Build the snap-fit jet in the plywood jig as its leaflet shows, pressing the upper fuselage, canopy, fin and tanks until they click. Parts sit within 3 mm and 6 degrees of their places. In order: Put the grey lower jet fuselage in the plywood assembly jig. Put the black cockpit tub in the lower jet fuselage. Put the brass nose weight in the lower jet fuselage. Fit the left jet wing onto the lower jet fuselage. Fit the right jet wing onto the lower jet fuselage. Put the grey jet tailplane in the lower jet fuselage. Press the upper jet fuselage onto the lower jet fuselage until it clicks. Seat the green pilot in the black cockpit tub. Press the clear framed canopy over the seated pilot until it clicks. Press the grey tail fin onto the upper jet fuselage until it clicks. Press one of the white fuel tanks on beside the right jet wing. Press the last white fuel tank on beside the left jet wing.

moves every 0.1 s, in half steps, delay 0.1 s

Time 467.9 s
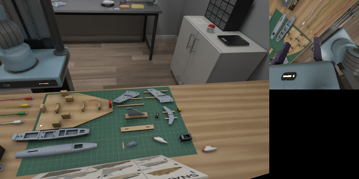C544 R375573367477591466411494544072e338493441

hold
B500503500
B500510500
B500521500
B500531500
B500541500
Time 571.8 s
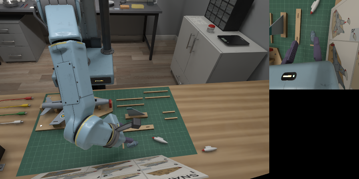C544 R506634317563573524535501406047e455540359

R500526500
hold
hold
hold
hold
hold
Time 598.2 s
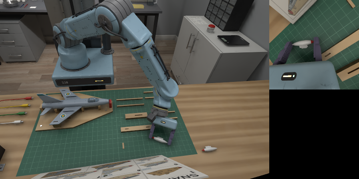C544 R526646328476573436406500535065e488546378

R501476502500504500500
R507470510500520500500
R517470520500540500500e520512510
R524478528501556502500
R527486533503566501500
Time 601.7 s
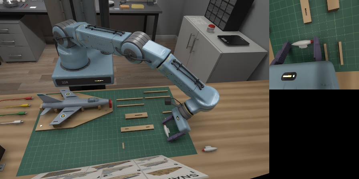C544 R540646346433574493487498599072e508578385

R498500501
R499500503
hold
hold
R500490500
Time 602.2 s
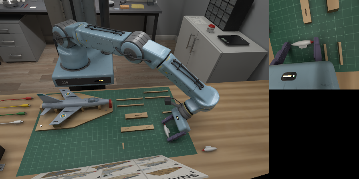C544 R540646346433574493487498599072e507578385

R500478500501500497500
R500474500502500485500
R500478500504500472500e453426464
R500482500507502456500e431410448
R502488499508502447500e418412446
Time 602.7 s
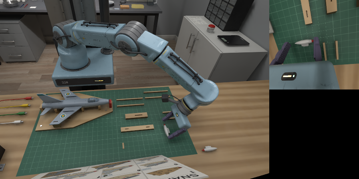C544 R540641346444583494486497599072e503568381

R505490503508502439500
R505492503508502439500
R505490503509502436500
R505492503509502436500
R505492503509502436500
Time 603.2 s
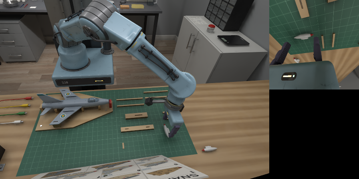C544 R541638347502600502487498599072e473545365

R505496503508502439500
R504504501507502450500
R503510501505502463500
R503514501502502480500
R500512500
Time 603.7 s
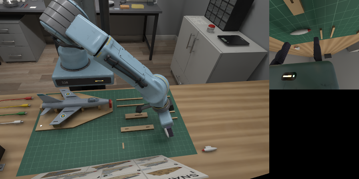C544 R542639347540592506488499599072e457545357

R500510500
hold
hold
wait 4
R499508498
R501516497
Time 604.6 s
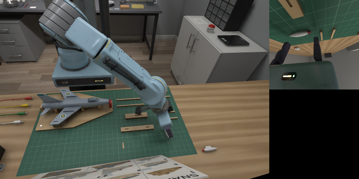C544 R542641347541591506488499599072e457546356

R501524497
R501526497
R499522498
R500512500
hold
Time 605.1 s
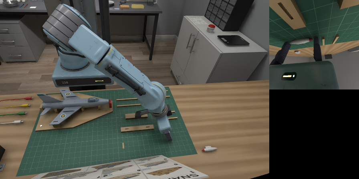C544 R542646346540591506488499599072e458549355

R500502500498500501495
R501502497
R501500497
R499500496
hold
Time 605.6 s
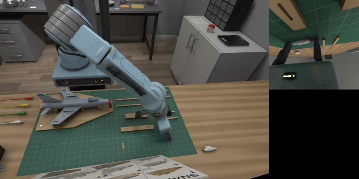C544 R542647346540591505488500599067e459550355

hold
R500500500500500500460
R500500500500500500460
R500500500500500500460
R500500500500500500490
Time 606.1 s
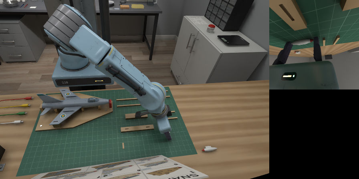C544 R542647346540591505488500599065e459550355

R500500500500500500490
R500500500500500500490
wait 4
R500488500
R493474498501502502500
R467462496501510510500e481462512
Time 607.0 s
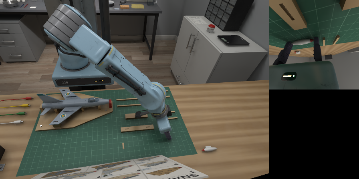C544 R542646346540591505488500599065e458549355

R439456494500522519500e477438528
R415460491500534527500
R400468488503540535500
R389474489506546538500
R388478491508546537500
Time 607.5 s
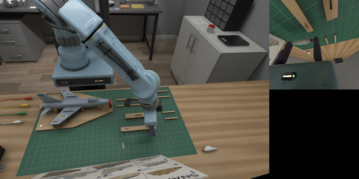C544 R525636344522597499512498599065e454534363

R388480491512546538500
R388482491514544538500
R389484493517544534500
R387486496521546533500
R389486495522546531500e465500488
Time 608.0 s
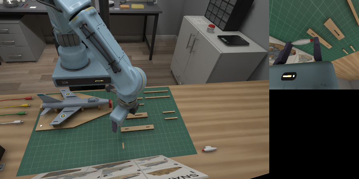C544 R495630342490599508552499585065e448525369

R390486497526546530500
R390488497529546526500
R392492498531546524500
R395494500532546521500
R395496500536546520500
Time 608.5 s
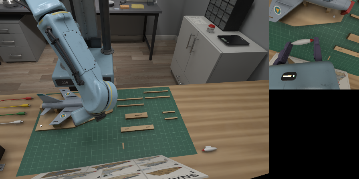C544 R466627341476589539583499555065e438526365

R401502498536544516500
R409510497533542513500
R429522499523532507500
R452532501516520503500
R475528500
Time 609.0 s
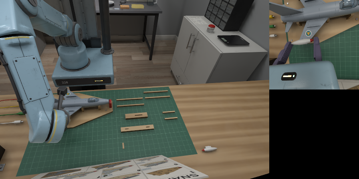C544 R441628341487570571598499519065e425534357

R491520499503502501500
hold
hold
R500500500
hold
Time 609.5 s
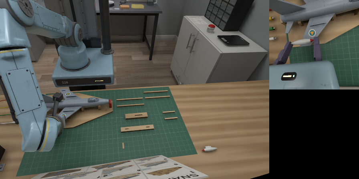C544 R438633341489567574599500515065e423538354

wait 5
R504504501497500499500
R504506501497502499500
R502506499
R499506498
R500506500
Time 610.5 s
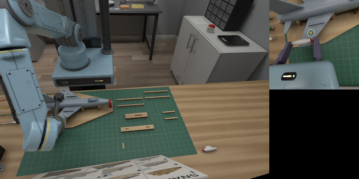C544 R438634341490568573599499514065e423538354

R500506500
R500506500
R500506500
hold
R500500500
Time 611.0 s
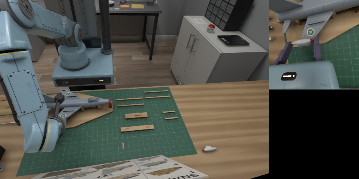C544 R438635341489568573599500514065e424539354

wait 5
R500500500
R500498500
R500496500
R500496500501498497500
R499500498
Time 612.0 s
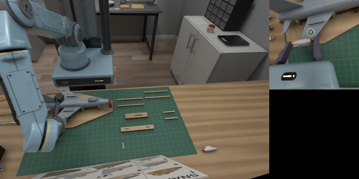C544 R438634341490568573599499514065e423539354

R499504498
R500506500
R500506500
R500508500
R500500500500500500500
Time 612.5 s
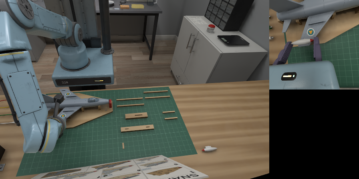C544 R438635341490567573599499515065e423539353

R500500500499500498500
hold
hold
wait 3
R500498500
R500496500
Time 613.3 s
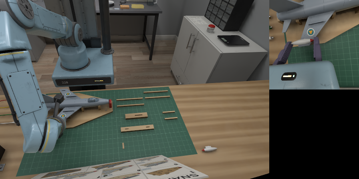C544 R438635341490567573599499515065e423539354

R500498500499500498500
R499500498499498498500
R501502497
R502504499
R500506500
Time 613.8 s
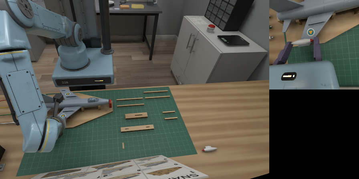C544 R438634341490568573599498515065e423539354

R499508498
hold
R500500500500500500500
hold
hold
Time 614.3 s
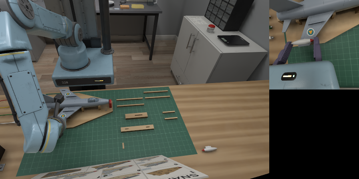C544 R438635341489567573599499515065e424539353

R500502500499500498500
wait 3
R499498498
hold
R500498500
R501498502497498499500
R501502502
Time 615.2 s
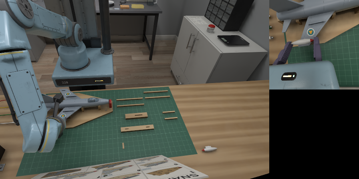C544 R438635341490568573599498515065e423539354

R500504500
R500506500
R500508500
hold
R500500500
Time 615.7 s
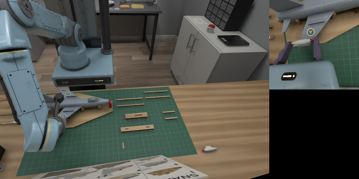C544 R438635341489568572599499516065e424539354

R500500500499500498500
hold
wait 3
R500504500
R501508502
R501510502
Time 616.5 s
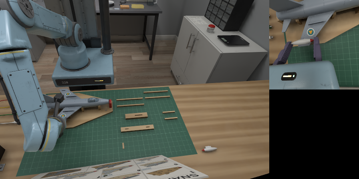C544 R438635341489568572599499516065e423539354

R501512502
R500514500
hold
R500510500
R500506500
R500502500
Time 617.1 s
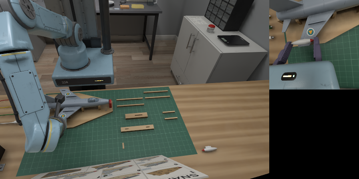C544 R438635341488568572599501515065e424539353

R500500500
hold
R500500500
hold
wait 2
R500500500501500497510
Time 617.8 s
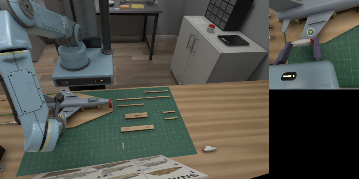C544 R438635341489568572599499516065e424539354

hold
hold
hold
R503500501
R504500501
R504500501
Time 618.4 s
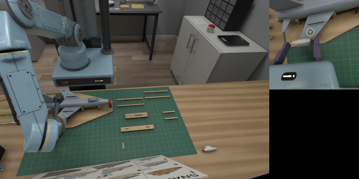C544 R438635341490568572599498516072e423539354

hold
hold
R501488502
R503474501500498500500
R516460497498486501500
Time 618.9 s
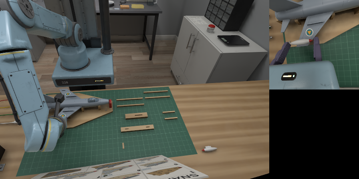C544 R439633341490568572599498516072e424537355

R532454494498470501500
R554460491500454500500
R567476487500442500500
R577486484498438501500
R581490485498438501500
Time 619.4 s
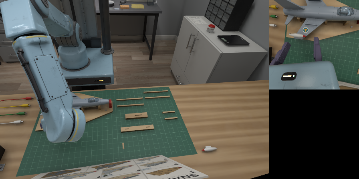C544 R449625339468569565589498546072e435534358

R583492484500438500500
R587496483500438500500
R591496482498438501500
R589496482498440501500
R593498481498440501500
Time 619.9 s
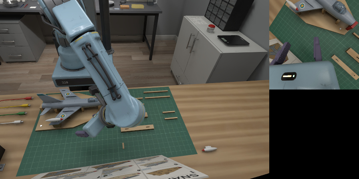C544 R472622335438570535548499587072e458537362

R593498481500442500500e564520524
R595500481500440500500e562522524
R596502480499440498500e559520528
R599500481499440498500e558518530
R597502482498442501500e553520529
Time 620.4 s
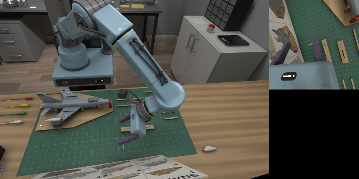C544 R498622329429570497495499600072e476543369

R596504480498442501500
R599504481499440498500
R601504481499440498500
R599504481499440498500
R597508482500440500500
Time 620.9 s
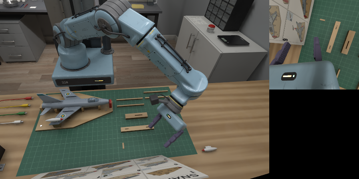C544 R525623325442571459442500582072e489548377

R601508483500438500500e521524508
R598510486501440497500
R598512484501438497500
R596514484500438500500
R596522486500436500500
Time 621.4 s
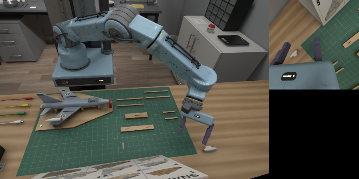C544 R551625320473571435408500538072e495555379

R589528489501438497500
R577534490501442497500
R556544493502458499500e500542479
R534550494502476499500
R513540494501490497500
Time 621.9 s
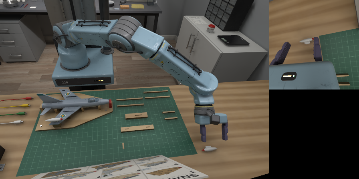C544 R573633318509571431401500487072e498564377

R501522497499496498500
hold
R500504500
hold
hold
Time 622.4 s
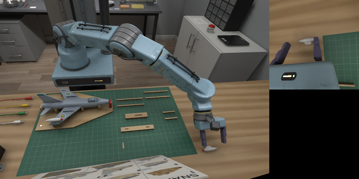C544 R575638317513571431402500482072e498568376

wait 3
R497510497502502499500
R496520493
R492530488503502501500
R492534488503502501500
R496528493
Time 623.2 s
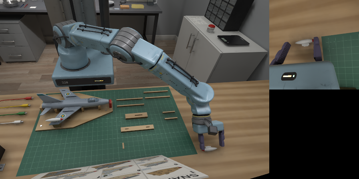C544 R573644315511573432401500484072e498572374

R499516498
R500506500
R500502500500500500495
hold
R503498501500500500460
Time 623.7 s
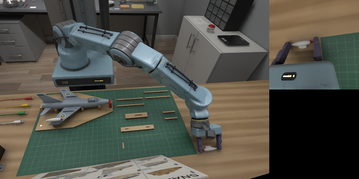C544 R573647315511573432401500484067e499574374

R503500501500500500460
R503500501500500500490
R500500500500500500490
R500500500500500500490
hold
hold
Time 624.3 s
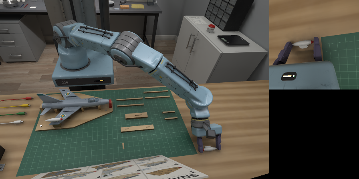C544 R574646315511573432401500485065e499574375

hold
R500488500
R496476501500504500500
R485468513500520500500
R472468530502538499500
R461474544503556501500
